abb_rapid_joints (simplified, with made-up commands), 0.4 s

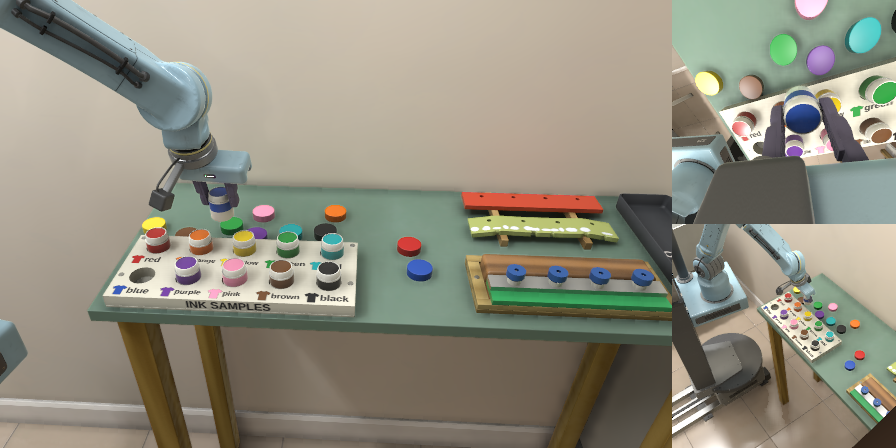R joints 62 23 8 109 3 48 -84, 368 -378 103, 26 2 -96, 10 -100 1, 36. Torso joints 455. Base. Camera -274 -748 535, 80 20 -56, 24 -97 0
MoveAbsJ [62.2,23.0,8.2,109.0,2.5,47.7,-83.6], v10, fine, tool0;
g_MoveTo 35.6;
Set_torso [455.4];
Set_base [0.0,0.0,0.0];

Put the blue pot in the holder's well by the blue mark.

MoveAbsJ [69.5,14.4,9.6,125.6,9.2,40.9,-92.2], v300, fine, tool0;
g_MoveTo 32.2;
